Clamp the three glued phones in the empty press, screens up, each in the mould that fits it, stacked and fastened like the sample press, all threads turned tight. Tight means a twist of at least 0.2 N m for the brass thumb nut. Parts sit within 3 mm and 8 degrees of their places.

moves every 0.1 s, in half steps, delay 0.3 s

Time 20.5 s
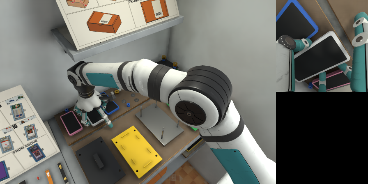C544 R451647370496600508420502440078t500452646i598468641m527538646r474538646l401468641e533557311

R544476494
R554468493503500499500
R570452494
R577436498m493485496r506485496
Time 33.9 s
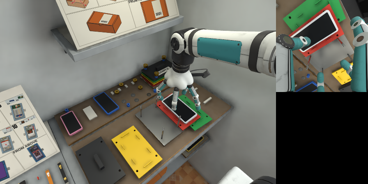C544 R538622370502600499420501440088t500449646i592470644m533540646r466541647l408470644e579533283

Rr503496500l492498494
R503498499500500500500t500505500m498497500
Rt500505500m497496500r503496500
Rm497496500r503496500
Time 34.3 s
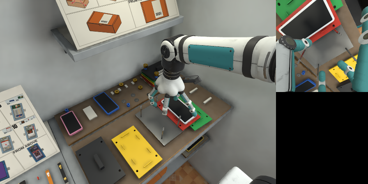C544 R531625366502600499420501440079t500452646i610464631m527538646r472539646l390464631e579533282

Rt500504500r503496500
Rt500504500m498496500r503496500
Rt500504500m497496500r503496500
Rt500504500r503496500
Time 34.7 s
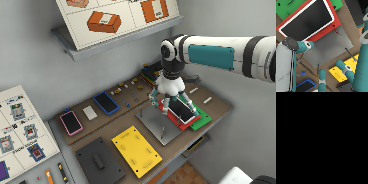C544 R531625366502600499420501440067t500459646i612463629m524533646r476534647l387463629e579533282

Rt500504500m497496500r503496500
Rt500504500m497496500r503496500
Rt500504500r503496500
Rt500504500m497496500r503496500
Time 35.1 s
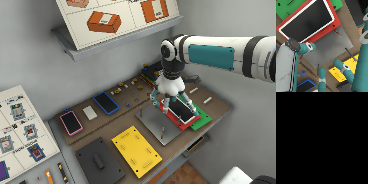C544 R531625366502600499420501440056t500463646i612463629m521529646r479529646l387463629e579533282

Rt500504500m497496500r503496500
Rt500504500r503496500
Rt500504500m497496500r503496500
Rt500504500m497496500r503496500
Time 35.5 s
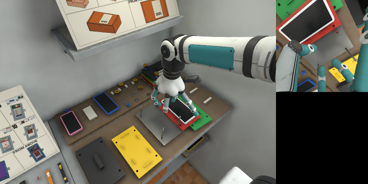C544 R531625366502600499420501440046t500468646i612463629m518525646r482525647l387463629e579533282

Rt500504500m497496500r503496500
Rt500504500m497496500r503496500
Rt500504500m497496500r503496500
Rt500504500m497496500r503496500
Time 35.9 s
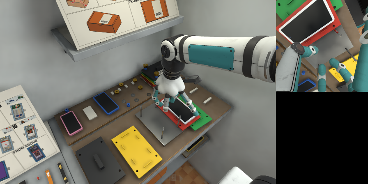C544 R531625366502600499420501440035t500473646i612463629m515521647r485520647l387463629e579533282

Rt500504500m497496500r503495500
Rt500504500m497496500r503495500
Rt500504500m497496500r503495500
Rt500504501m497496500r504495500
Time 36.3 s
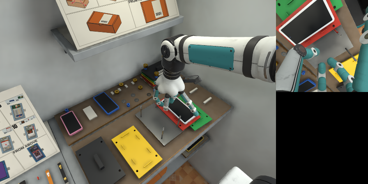C544 R531625366502600499420501440025t500478646i612463629m512516647r489516647l387463629e579533282

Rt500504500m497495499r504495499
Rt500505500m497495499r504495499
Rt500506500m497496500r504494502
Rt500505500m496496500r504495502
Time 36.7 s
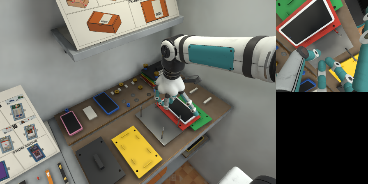C544 R531625366502600499420501440014t500483647i612463629m509512647r492511647l387463629e579533282

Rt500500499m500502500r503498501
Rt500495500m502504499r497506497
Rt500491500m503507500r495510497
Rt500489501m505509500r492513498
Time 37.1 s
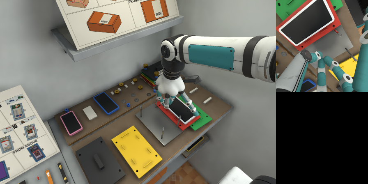C544 R531625366502600499420501440004t500490647i612463629m507508648r494506651l387463629e579533282

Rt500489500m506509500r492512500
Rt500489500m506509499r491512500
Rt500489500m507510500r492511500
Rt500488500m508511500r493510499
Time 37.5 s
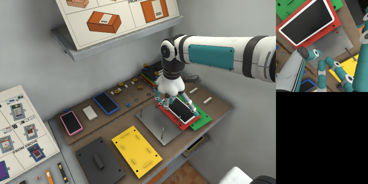C544 R531625366502600499420501440017t500482647i612463629m510513647r491512647l387463629e579533282

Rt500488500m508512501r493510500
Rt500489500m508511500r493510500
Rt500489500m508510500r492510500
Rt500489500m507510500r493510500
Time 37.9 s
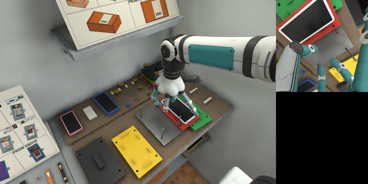C544 R531625366502600499420501440046t500468647i612463629m518524647r482525647l387463629e579533282

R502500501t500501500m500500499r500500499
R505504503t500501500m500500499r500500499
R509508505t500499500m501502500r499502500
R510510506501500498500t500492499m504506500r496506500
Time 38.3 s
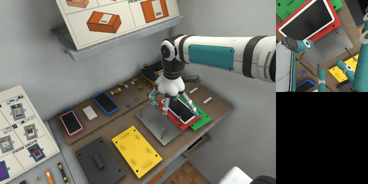C544 R531625366502600499420501440076t500453647i612463629m527537647r473537647l387463629e579533282

R510510506t500490500m506509501r494509501
R510510504501502498500t500489500m507509500r493509500
R510508504t500489500m507510500r493510500
R510508506t500489500m507510500r493510500
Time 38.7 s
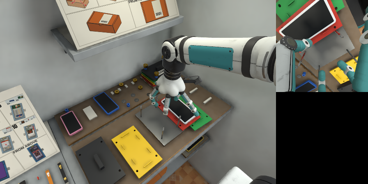C544 R532626367502600500420502440080t500451647i612463629m528539646r472539647l387463629e579533283

R509508508503500499500t500489500m507510500r493510500
R510508506t500489500m507509500r493509500
R509508505t500493500
R510510506
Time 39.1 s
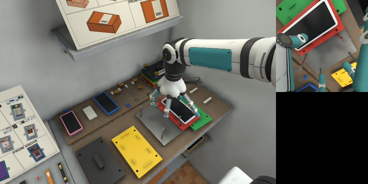C544 R534629368503600500419502441108t500438647i612463629m536550647r464550647l387463629e578533284

R510510506501502498500
R509508505
R509508505
R511510505
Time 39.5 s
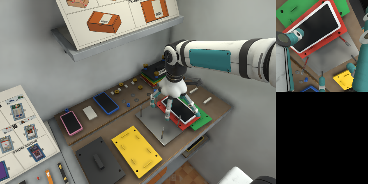C544 R536631370504600501419503441129t500428647i612463629m543559647r457559647l387463629e578534285

R511510505501500498500
R510508506
R509508508503500499500
R510508506
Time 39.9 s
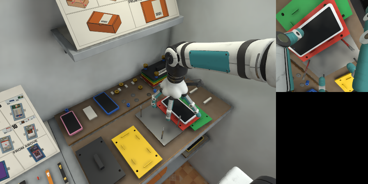C544 R537633371504600501419504442129t500428647i612463629m543559647r457559647l387463629e577534286

R509508505501502498500
R509510505
R509510505
R510508506
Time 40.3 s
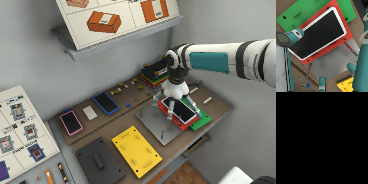C544 R539635373505600503419506442129t500428647i612463629m543559647r457559647l387463629e577534287

R510508506503500499500
R510508506
R510508504
R510510504501502498500
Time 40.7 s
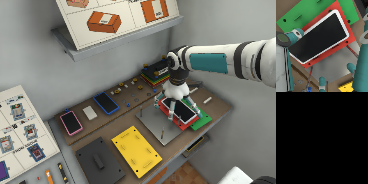C544 R540638374506600503418506442129t500428647i612463629m543559647r457559647l387463629e577534288

R510510506
R510510506
R509508505
R509508505501500498500
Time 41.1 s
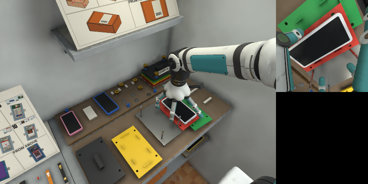C544 R542640375507600504418508443129t500428647i612463629m543559647r457559647l387463629e576534290

R509506505
hold
R503500499
hold
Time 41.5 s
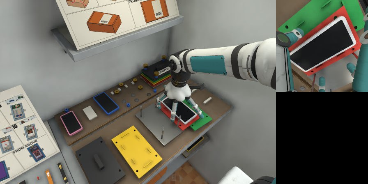C544 R544642377508600504418509443129t500428647i612463629m543559647r457559647l387463629e576534291

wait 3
R503498499
hold
hold
R503510499
R503522499
R503524499
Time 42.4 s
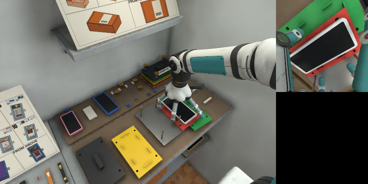C544 R545642377508600504418509443129t500428647i612463629m543559647r457559647l387463629e576535291

R502520501502500501500
R503516499
R501514498t500504500m499499500r500499500
R501514498t500508500m497496500r502497500
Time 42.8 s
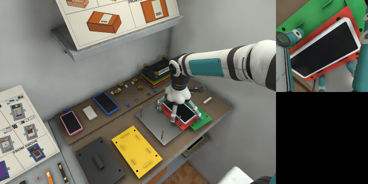C544 R545647377508600505418509443129t500428647i612463629m543559647r457559647l387463629e575535293

R501514498501502498500t500506500r503496500
Rm496495500r504496500
Rt500496500m495495501r504495501
hold
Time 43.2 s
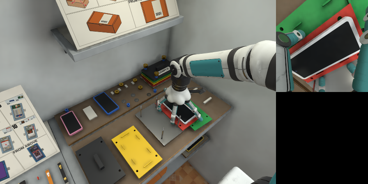C544 R544648377506600504418507443125t500432647i612463629m543558646r458558646l387463629e575535293

Rm494495501r504494501
Rt500499500m494495501
R504510500501500494500
Rm494495501r505495501
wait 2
Rr502498501
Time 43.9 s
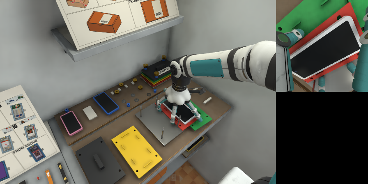C544 R544648377505600504418506444126t500429647i612463629m543556646r458557646l387463629e575535294

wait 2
Rt500507500i500500501m494494501r505494501l501500501
Rt500519500i495502504m488485501r512485501l504501503
R506502501501500498500t500529497i494502505m482477499r518477499l506502505
R511496505498500503500t500529496i492503507m480475498r519474498l506502505
R513492506497500505500t500529495i495502504m483476497r516476497l506502505
R515490509498502503500i497501502l506502505
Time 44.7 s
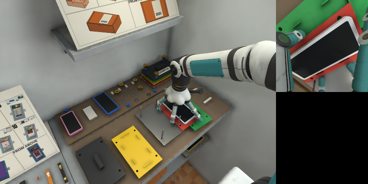C544 R544648377505600504418506444120t500434647i610464632m541555646r459556646l390464631e575535293

R520490513498502503500i498500501m489476497l506502505
R526492516t500529495m491476497r509477497l506502504
R527494517499500502500i501499499m493475497r507476497l506502504
R527492517
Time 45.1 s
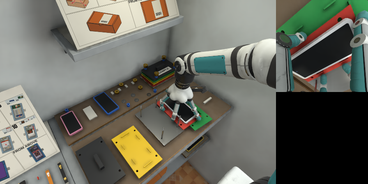C544 R546647378501600501417502444110t500436647i600468640m532553647r468553647l396466636e576535294

R526492516m494475497r506475497l505502503
R522494514499500502500
R514496508m495474497r505475497l504501502
hold
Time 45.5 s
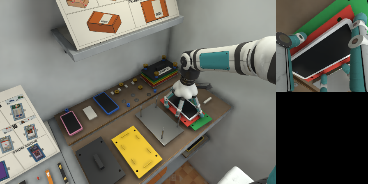C544 R552646383499600500417499444109t500436647i598468641m531553647r469553647l403468641e577535296

Rm497474497l504501502
Rr504475497
Rm497473497r503475497
R503500499498500503500
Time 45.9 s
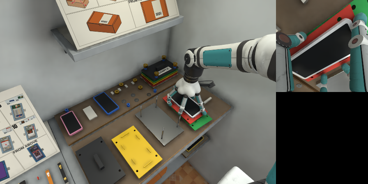C544 R555645384499600499417498444109t500435646i598468641m531553647r469552647l405469642e577536297

R503502499496500507500t500530496m498473496r502474497
R503502499496500507500
R503502499496500507500t500523498i503499498m495481498r505482498l503501501
R503500499497502505500t500508500i501500500m499493500r500494500l501500500
R503500499t500499500m500501500r500501500l499500500
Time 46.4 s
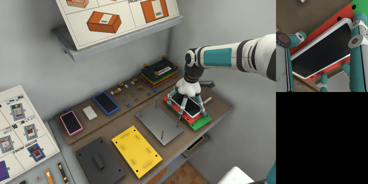C544 R555646384496600498417496444108t500435646i598468641m532552647r469552647l405469643e577536298

Rr499501500l500500501
Ri499500500m501501500r499501500
Rt500499500i498500501m501501500r499501500l501500500
Rt500497500i499500501m503503500r497503500l499499499
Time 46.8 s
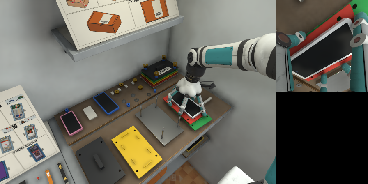C544 R555646384493600495417491445109t500434646i599467641m532552647r469552647l405469642e578536299

Rt500494500i503499498m506506500r493506500l495498496
Ri506499496m508505500r492505500l488496492
Rt500498500i513496490r493503500l488496491
R501498498t500501500m504501499l489497491
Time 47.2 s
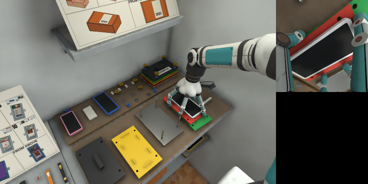C544 R555646384493600495417492445118t500430646i599467641m535555647r466555647l403468641e578536299

R499490497503498495500i507498494r497500499l495499496
R499484494505498491500i504499496l497499498
R498482492507500493500m501500500r499500500
R498484492507500493500l496499496
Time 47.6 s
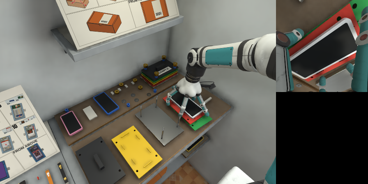C544 R555646384493600495417492445126t500428646i609464632m541558647r459558647l393465635e578536299

Ri502500499l496499496
R502496497i501500499
hold
hold
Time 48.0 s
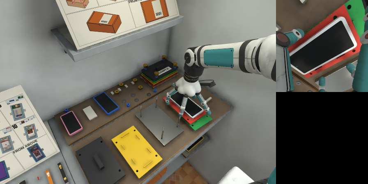C544 R554643383500600500417500444127t500428646i612464630m542558647r458558647l390464632e578535295

R499490497498500503500
R498484496493500507500
R499492494493500507500
R498508496496500507500
R496510495
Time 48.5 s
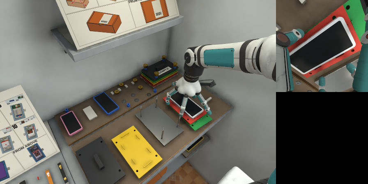C544 R554642383499600500417499444127t500428646i612464629m542558647r458558647l387463629e578535294

R494506494
R493502493
R493500493
R493498493
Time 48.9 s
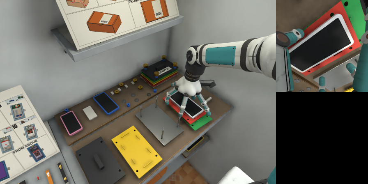C544 R553643382494600496417493444127t500428646i613464629m542558647r458558647l387463629e578535295

R494498494
hold
hold
R501500498
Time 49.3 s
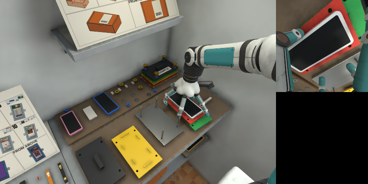C544 R551643380494600496417493444127t500428646i613464629m542558647r458558647l387463629e578535294

hold
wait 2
R511494505
R520490510
R519488512502500497500
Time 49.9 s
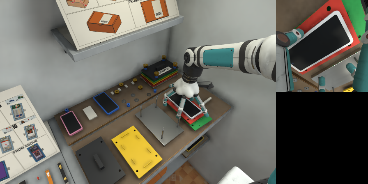C544 R551643380494600496417493444127t500428646i613464629m542558647r458558647l387463629e578535294

R514492508504500493500
R509504505505500491500
R507518504504500493500
R505516503503500495500
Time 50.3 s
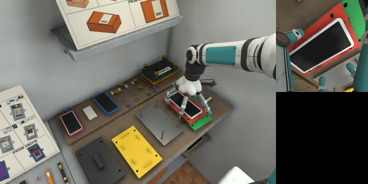C544 R554641382497600498417496444127t500428646i613464629m542558647r458558647l387463629e578535295

hold
R501498498502500501500
hold
hold
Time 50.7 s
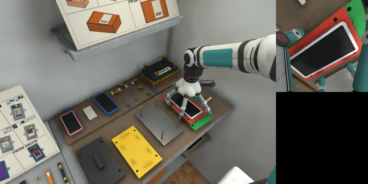C544 R555644383501600500417500444127t500428646i613464629m542558647r458558647l387463629e577535295

R503506499
R503514499
R501518498
R501514498t500499500m501500500r499500500
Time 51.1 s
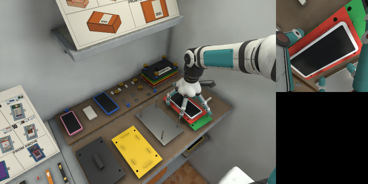C544 R555644383500600500417500444127t500428646i613464629m542558647r458558647l387463629e578535295

R501508498
hold
R501500498
R503502499
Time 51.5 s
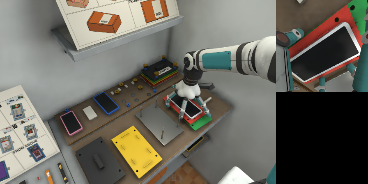C544 R555648383500600500417500444128t500428646i613464629m542558647r458558647l387463629e577536297

hold
Rt500502500m499499500r501500500
R501500498500502500500t500506500m497496500r503497500
hold
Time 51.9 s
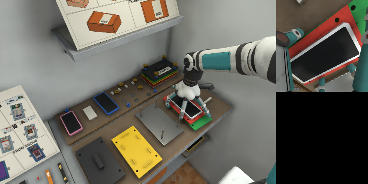C544 R555648383500600500417500444128t500428646i613464629m542558647r457558647l387463629e577536297

Rm497496500r502497500
Rt500501500m498498500r501498500
Rt500507501i498501502m495493501r504494501l503501503
Rt500513501i495501504m492489501r507490501l506502505
Rt500515500i494502505m492488500r508488500l506502505
Rt500517499i494502505m492487500r508488500l506502505
